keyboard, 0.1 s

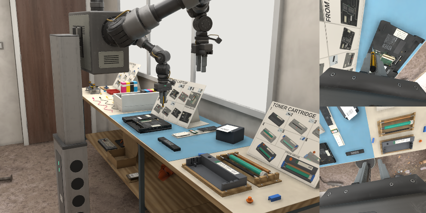R 195 216 1612, 0 100 0, 48 0 -88, 30. L 21 499 2160, 0 100 0, -81 0 -58, 14. Base. Camera 1457, 0 24 97, 100 0 0

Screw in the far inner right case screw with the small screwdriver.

L> a1 q12 x14
